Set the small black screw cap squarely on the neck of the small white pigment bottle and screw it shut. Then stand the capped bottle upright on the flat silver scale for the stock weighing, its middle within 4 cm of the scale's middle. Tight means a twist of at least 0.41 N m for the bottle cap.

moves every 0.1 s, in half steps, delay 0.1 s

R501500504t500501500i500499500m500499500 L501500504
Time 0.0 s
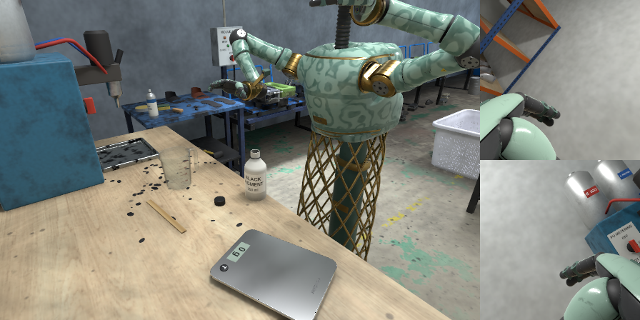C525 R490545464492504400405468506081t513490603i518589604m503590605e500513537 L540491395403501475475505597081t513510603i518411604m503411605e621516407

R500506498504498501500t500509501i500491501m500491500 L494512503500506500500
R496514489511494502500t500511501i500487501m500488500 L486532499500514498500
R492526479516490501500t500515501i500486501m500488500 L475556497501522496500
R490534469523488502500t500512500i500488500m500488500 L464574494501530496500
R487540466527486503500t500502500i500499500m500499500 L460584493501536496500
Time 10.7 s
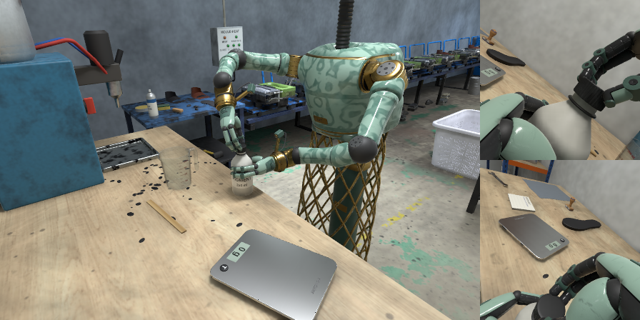C525 R498579443537592492470504405024t513520604i518557605m503557605e496529522 L494596444403510522522501598043t517488604i520433604m504433605e577576423

hold
hold
R500502500t501512497i499492498m500496499 L502514502
R500502500500498502500t500502500i500499500m500499500 L502516502
R500502500500490508500t500499500i500501500m500501500
R502504500501482516500t500498500i500503500m500503500
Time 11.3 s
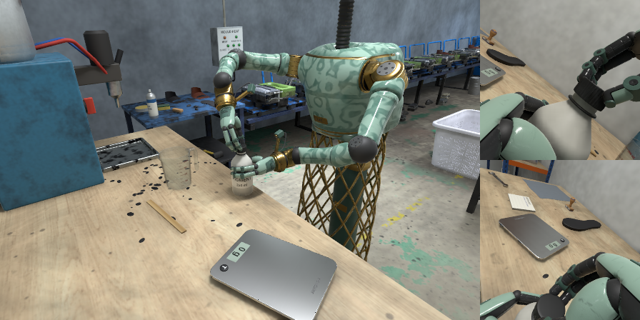C525 R498579443537593492470504405025t513519604i518558605m503557605e496529522 L494597444403510522522501598043t518488604i520433604m504433605e577576423

R504504499500478520500t500497500i500504500m500504500
R504502499500478520500t500496500i500505500m500506500
R502500502500478520500t499497500m500504500
R502500502500478520500
R504500501500476520500t499500500i499500500
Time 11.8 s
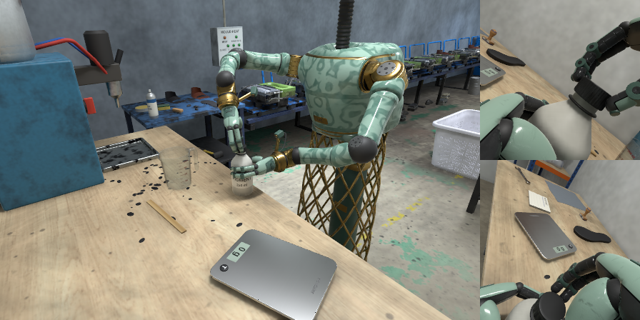C525 R498579443523597497487500401034t513515605i518563606m503562605e496528520 L494597444403510522522501598043t518488604i520433604m504433605e577576423

R504502501500476520500
R502502502500478520500t500501500e500502500
R502502502500480520500
R502500500500488512500
R500500500 L502516502
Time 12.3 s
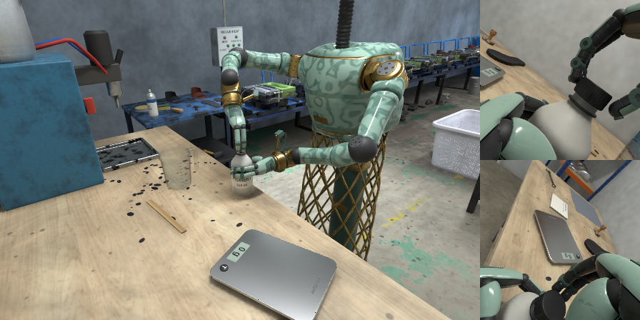C525 R498580443501600500511500401036t512515605i518563606m503563605e497527519 L494597444403510522522501598043t518488604i520433604m504433605e577576423

hold
Rt500505500i500495500m500497501
Ri500494500m500496501
Rt500505500i500494500
Rt500502500i500498500m500494500
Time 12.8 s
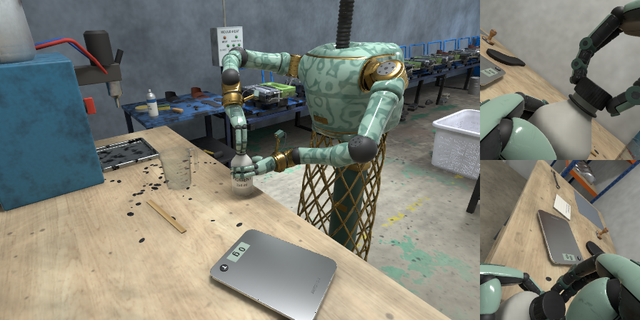C525 R498579443500600500512500401029t513518605i518560606m503561606e497527519 L494597444403510522522501598043t518488604i520433604m504433605e577576423

Rt501515496i500490497m500495498
Rt503529489i499480493m501491496
R500502502500504500500t504535485i499476491m501491496
R500500502500532500500t503531487i499478492
R500500500500560500500t503530488m500491497
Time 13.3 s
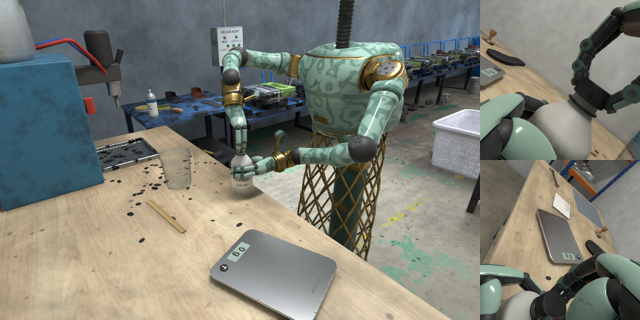C525 R498580443500600500507500400023t513521604i517558605m504557605e497527519 L494597444403510522522501598043t518488604i520433604m504433605e577576423

R500500500498574500500t503526490i500480493m500492497
R500500500498578500500t502523492i500483495m500493498
R500500500500580498500t502520494i500485496m501495499
R498500500500588498500t502517496i499487497m501496499
R498500500498598500500t503515496i499488497
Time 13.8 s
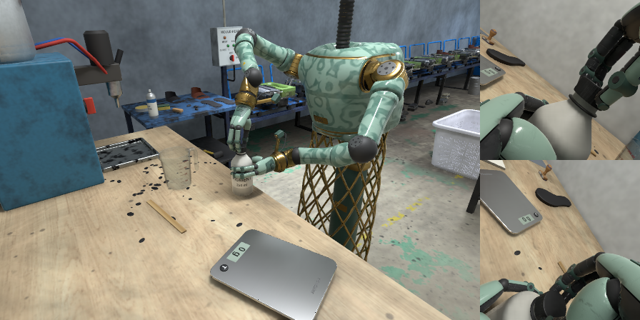C525 R499580443500600500447500415024t512521604i519558605m503557605e505512513 L494597444403510522522501597043t518488604i520433604m504433605e577576423

R498500500498604500500t503514496i498490497
R498502500498604500500t503513497i498491498m500497499
R498502500498602500500t503512497i499492498m499498499e543530435
R498500502500602500500t504515496i499491497
R498500502500588500500t504517496i499490497m500497499
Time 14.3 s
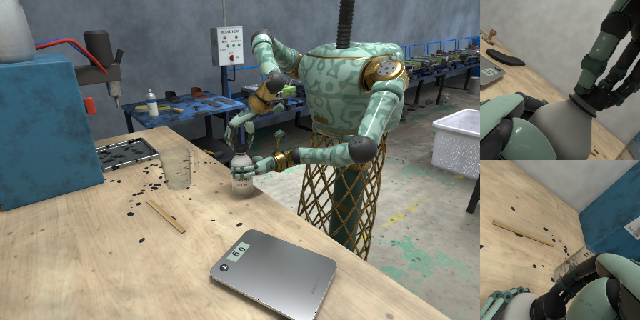C525 R498580443499600500400499504025t512519604i518557606m503557605e517513495 L494597444403510522522501597043t518488604i520433604m504433605e577576423

R498502502498564500500t504518495i499489497
R498500502498552500500t504521493i499486496m501495498
R500498500498548500500t504522493e517556472
R500500500500534500500t502511497i500493498m500498499e509556482
R499500504t500499500i500499500m500499500
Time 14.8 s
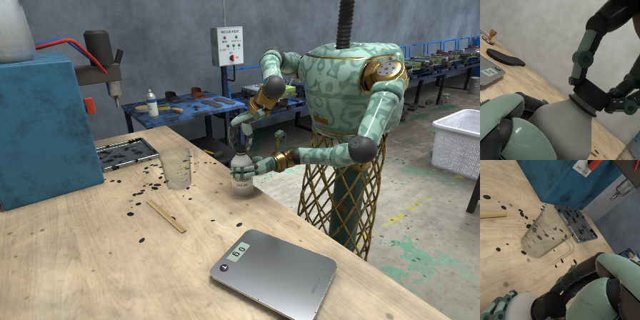C525 R499580443499600500418500557024t512521604i518558606m504557605e525526485 L494597444403510522522501597042t519488604i520433604m504433605e577576423

R499500504500500500500t500497500i500501500m500501500
Rt500497500i500503500m500503500
R498500500500482500500t501497500i500504500m500504500
R498502500500452500500t501496500i500504500m500504500e461468532
R498502502500430500500t500497500m500503500
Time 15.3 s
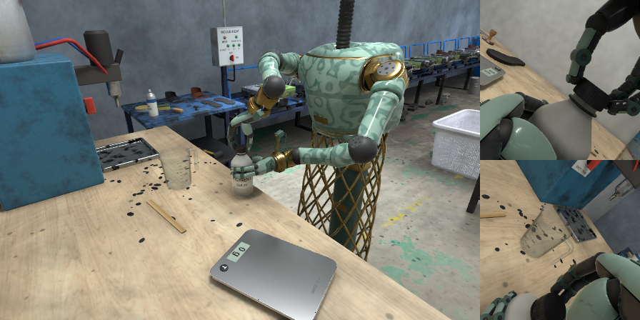C525 R498580443499600500414499551032t512516604i518561606m503560605e524527485 L494597444403510522522501597042t518488604i520433604m504433605e577576423

R499500504500418498500t500499500m500502500
R501502504502408498500e452464560
R500502502502400500500t501501500m500501500
R500502502500400500500
R500502502500400498500e452496572
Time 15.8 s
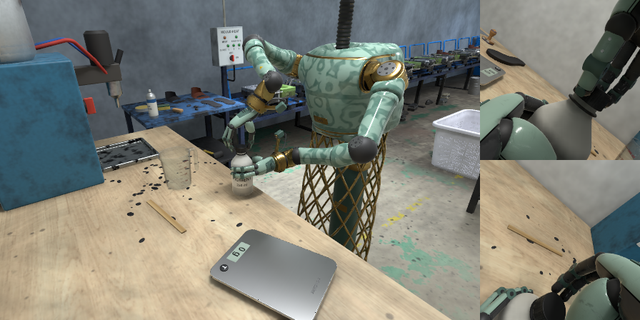C525 R498580443499600500405499468036t512515604i518563606m503563605e511517500 L494597444403510522522501597042t518488604i520433604m504433605e577576423

R500502502502400498500
R500502502502404500500
R500502502500410500500e470524548
R500500500500416498500
R498502500500420500500
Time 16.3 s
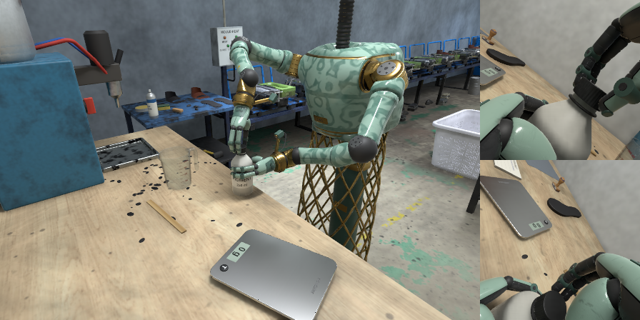C525 R499580443499600500459500409036t513515604i518563606m503563605e500519516 L494597444403510522522501597042t518488604i520433604m504433605e577576423

R498502500500424500500t500503500i500495499m500497500
R500500502500448500500t500505500i500494499m500495500
R500500502500476500500i500494500
R500502502500492502500t500504500i500496500m500495500
R500502502500502502500t500505500i500497500m500499500
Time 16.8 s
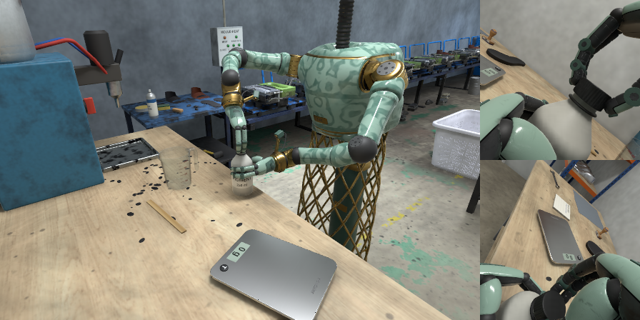C525 R498580443500600500512500401029t513518604i518559605m503559605e497527519 L494597444403510522522501597042t519488604i520433604m504433605e577576423

R500502502500528500500t502521494i499487496m500495498
R500502500500558500500t503534486i499478492m500490496
R500502500500572500500t504535484i499476490m500489495
R500500500500578500500t504534485i499476491m501488496e529450472
R498500500498582500500t505531487i498477492m501489497
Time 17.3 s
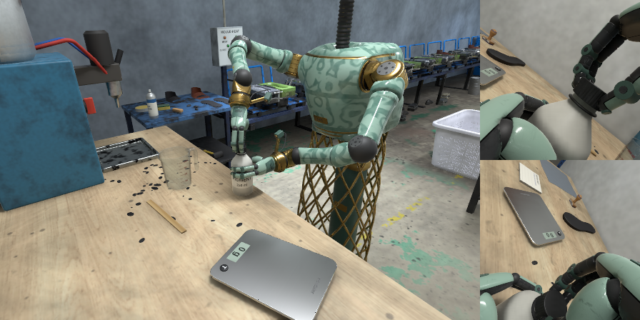C525 R499580443499600500477500403023t512522604i519558605m503557604e500518517 L494597444403510522522501598042t519487603i520433604m504433605e577576423

R498500500498588500500t505526490i497481494m501491497
R498500500498598498500t506522492i496485495m500492497
R498502500498604498500t505518495i497488496m500495498e542500433
R498502500498606500500t504514496i498490497m500497499
R498500500500606500500t503513497i498492498
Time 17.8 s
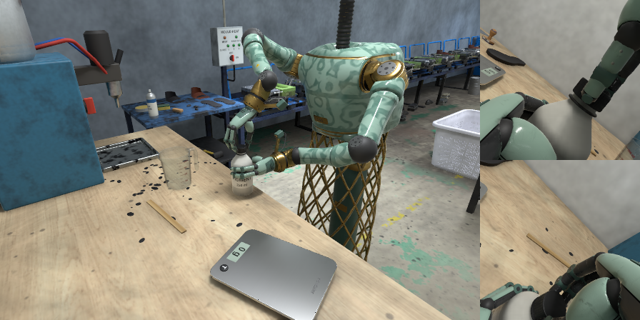C525 R498580443500600500407500464024t513520604i518557605m503556605e510512503 L494597444403510522522501597042t519488603i520433604m504433605e577576423

R498500500500606500500t503512497i499493498m500498500e546542432
R500502502498580500500t501507499i499496499m500499500
R500502502t500501500i501500500m500500499
Rt500499500i501501500m500501499
Rt501498500i501503500m500503500
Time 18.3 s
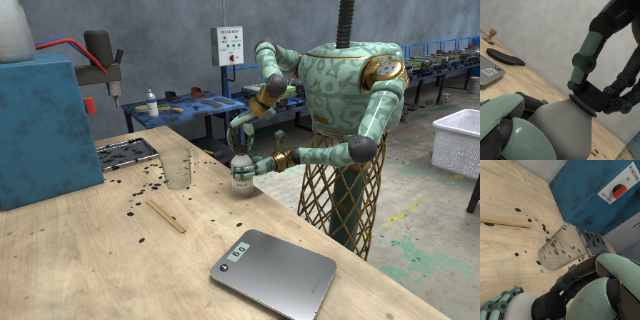C525 R498580443499600500404499529027t512518605i518558605m503557605e520519490 L494597444403510522522501597042t519488603i520433604m504433605e577576423

Rt501497500i500504500m500504500 L502514502
Rt501495500i500505500m500506501
Rt500497500i499503500m500504500
R500500502500498500500t500499500
R500500502500496500500m500501500
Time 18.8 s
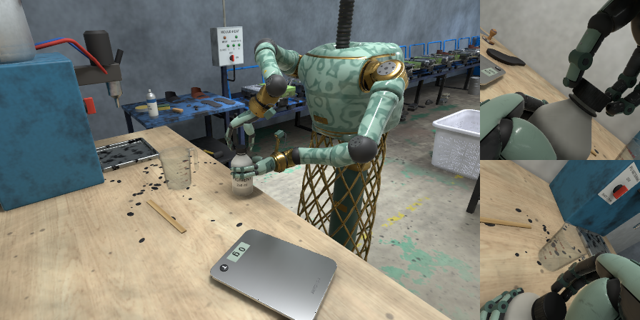C525 R498580443499600500404499528037t513514605i518563605m503563605e520519490 L494597444403510522522501597042t519488603i520433604m504433605e577576423

R498502502500494498500
R498502502
R498500502500488500500
R498502502500456500500
R498502502500426500500e466472545
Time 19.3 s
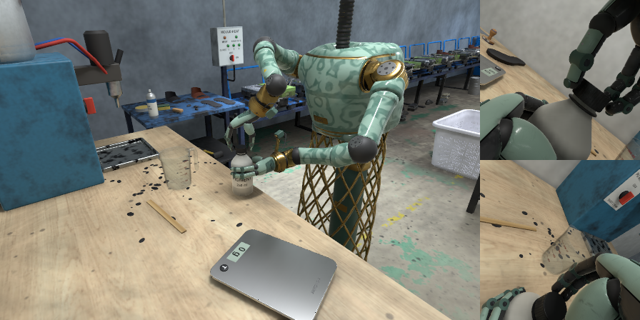C525 R498581443500600500402500517036t513514605i518563605m503563605e519518491 L494597444403510522522501597042t519488603i520433604m504433605e577576423

R500502502500414500500
R500504502500412500500
R500504502502412500500e458494557
R500502502500424500500
R500502502500456500500
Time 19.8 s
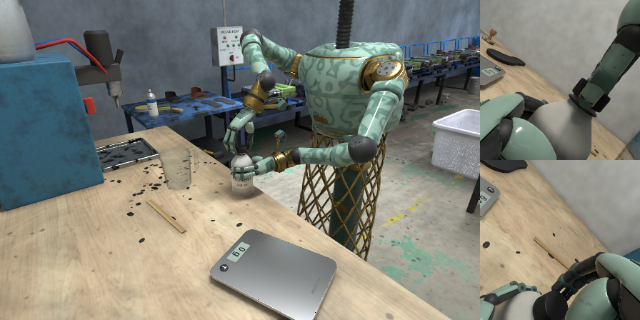C525 R499581443499600500415500447036t513514605i518563605m503563605e509513505 L494597444403510522522501597042t519488603i520433604m504433605e577576423

hold
hold
Rt500506500i500495500m500495500
hold
Ri500495500
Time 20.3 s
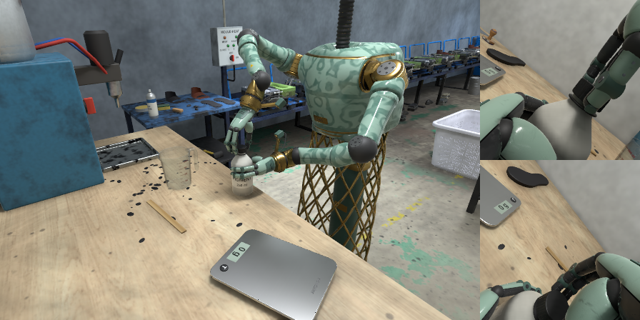C525 R499581443499600500427500431032t513517605i518561605m503561605e506513508 L494597444403510522522501598042t519487603i520433604m504433605e577576423

Rt500500499i500495500m500495500
Ri500499500
Rm500498500
Rt501513498i499492498m500498499
Rt503529491i499482494m500493497
Rt503531489i499480493m501491496
Ri499480492m501490496
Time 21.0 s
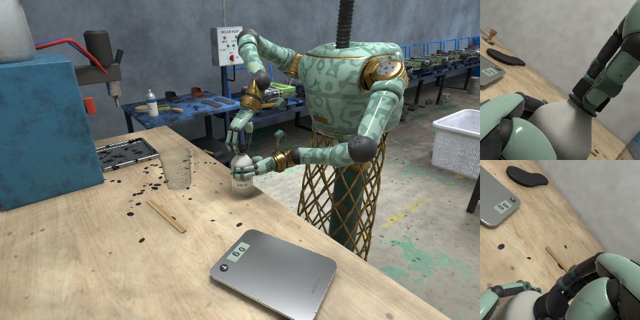C525 R499581443499600500427500431024t513520604i518557605m503557605e506513508 L494597444403510522522501598042t519487603i520433604m504433605e577576423

R498500500500504500500
R498500500500520500500
R498500498498532500500t502529489i500480493
R498500498498538500500
R496500499500538500500t503530488
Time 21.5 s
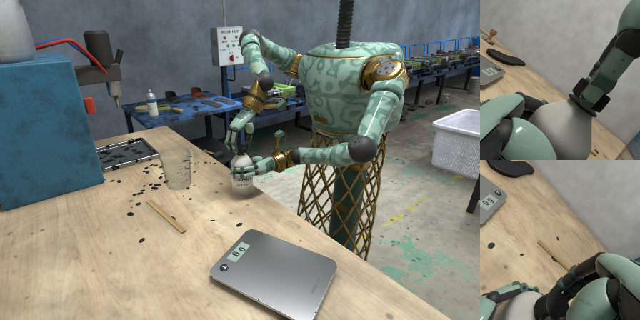C525 R499581442500600500417499445024t512520604i518556605m503557605e508513506 L494597444403510522522501598042t519487603i520433604m504433605e577576423

R496500499500538500500t505534486i499478492m500489496
R496500499500540500500t508538482i498477490m500488495e514510477
R496500501498540500500t510540480i497476489m500486494
R496500501498540500500
R496500501500542500500t513540480
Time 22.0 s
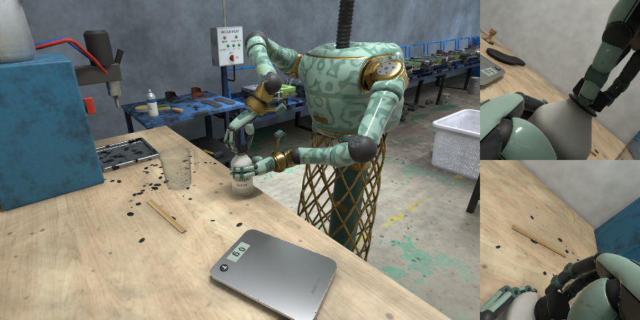C525 R498581442500600500402500478021t506521604i523553605m503556605e513514499 L494597444403510522522501597042t519487603i520433604m504433605e577576423

R496500501500542500500t515540480
R496500501500542500500
R496500503500542502500t519540479
R496500503498542502500
R496498503498538500500
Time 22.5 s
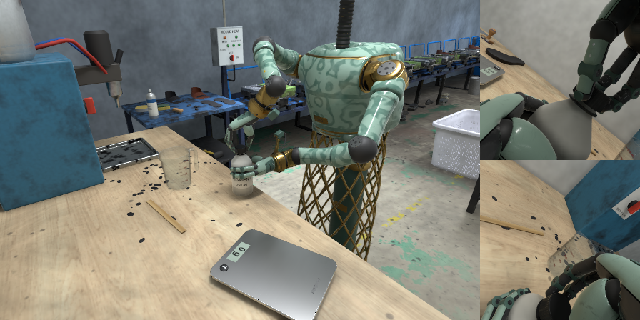C525 R498582442500600500401500517020t502522603i522551604m503557605e518518491 L494597444403510523523501597042t519487603i520433604m504433605e577576423

R496498503500522500500t523540479m501485494
R496498503500508500500
Rt525539478i495479489
hold
R496498503500508500500
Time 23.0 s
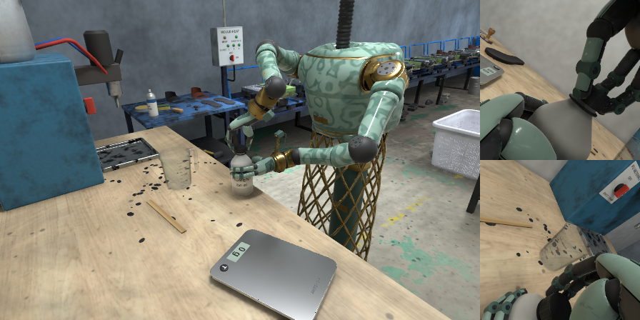C525 R498582442500600500404500529020t501522602i520552604m504558605e521520489 L494597444403510523523501597042t519487603i520433604m504433605e577576423

R497500505500524500500
R499498506500534500500i499478490m500484493
R499498506
R499498504500510500500
R499498504
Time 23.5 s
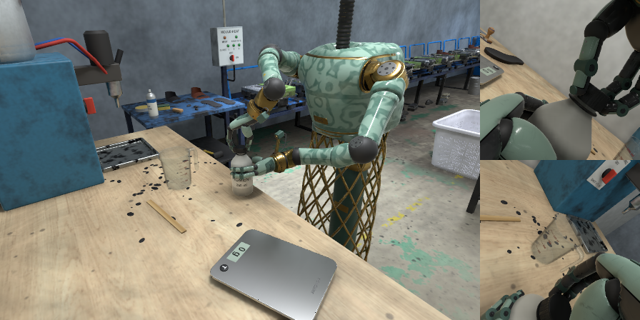C525 R498582442500600500410499543021t501521603i517553605m503557605e523523486 L494597444403510524524501597042t519487603i520433604m504433605e577576423

Rm501486494
R499500504498498500500e493502503
R501500504498484500500e484492513
R501498504500470498500
R501498504502464498500
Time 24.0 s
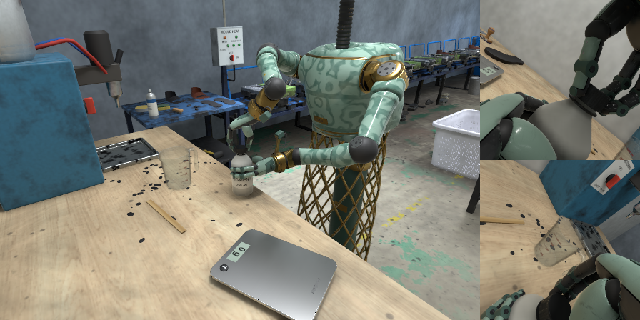C525 R498582442499600500408499538021t502521603i517554605m502556605e522523487 L494597444403510524524501597042t519487603i520433604m504433605e577576423

R501500504500464500500
R503500504500464500500 L502514502502496498500
R503500504500468500500t514529489i500483494m501492497
Rt501507499i500495499m500498500
R500500502500496498500t495499500i500499500m500501500
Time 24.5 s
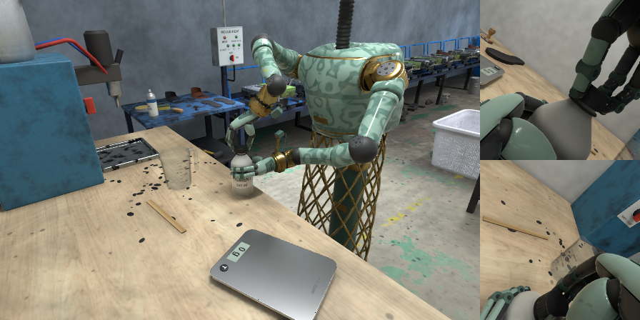C525 R499581443499600500400499503023t511520604i517557606m502556605e517516493 L494597444403510523523501597042t519487603i520433604m504433605e577576423

Rt496497500i500501500m500503500
Rt498497499i500502499m500504499
Rt500494499i500504499m500505499
Rt503494500i500507499m501507500
Rt504497501i501506500m501504501
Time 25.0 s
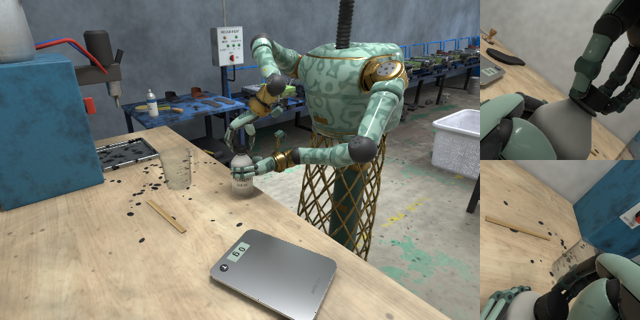C525 R499581443500600500400500503031t507516604i517560605m502560604e517516494 L494597444403510522522501597042t519487603i520433604m504433605e577576423

R498496500t504496501i501508500m501506501 L502512502
R498478500i501504500 L502508502
R499458504498500502500t502498500m501504500e498482513 L502502502
R498440509491500506500e495468525 L502496502
R492430512481500510500 L502490502
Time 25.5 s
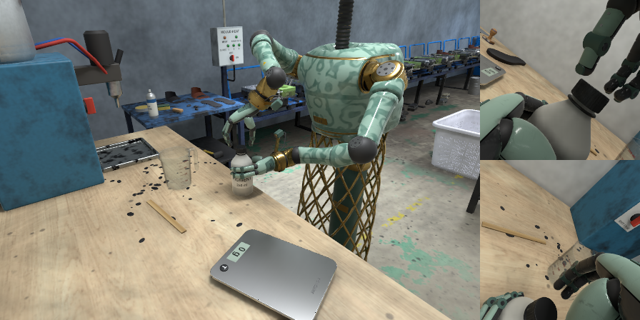C525 R498575443499600498400499503045t512510604i518568605m503568605e517514495 L494596444403511522522500598042t517487603i519433604m503433605e577576423

R481432520476500515500 L504476501e505498495
R471440530474500515500 L507464495t503461487
R460452538474500515500 L510460476
R454466539476500515500 L513462451
R457480532480500512500 L516472424t505461487
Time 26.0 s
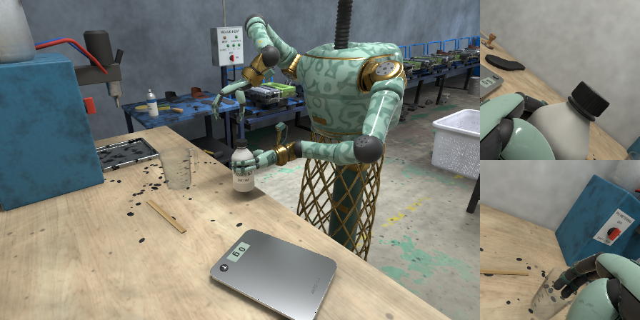C525 R491560447487597478401488504046t512510604i518568605m504569605e515501509 L495590441403511522522500598042t514487603i518433604m503433605e579574419

R470490522487500508500e479506530 L519482407
R486498511495502505500e486508511 L520488401
L522492400
R504500501500500500500 L524494402
L523496404
